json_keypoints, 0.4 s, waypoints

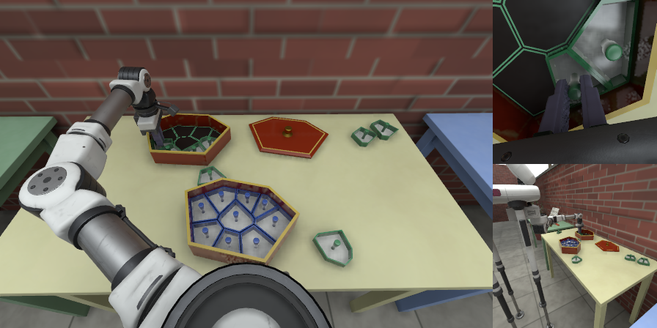R 805 299 50, 0 -1 -100, -100 -10 1, 14. Base. Head 0 50. Camera 247 0 583, 65 0 -76, 0 -100 0
{"arm": {"points": [805.8, 299.8, 169.7, 822.0, 300.5, 49.6, 788.5, 297.2, 49.8]}, "base": [0.0, 0.0, 0.000], "head": [0.001, 0.869]}

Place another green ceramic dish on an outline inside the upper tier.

{"arm": {"points": [805.6, 300.5, 168.9, 828.8, 301.8, 48.8, 781.3, 297.6, 49.0]}, "base": [0.0, 0.1, 0.000]}
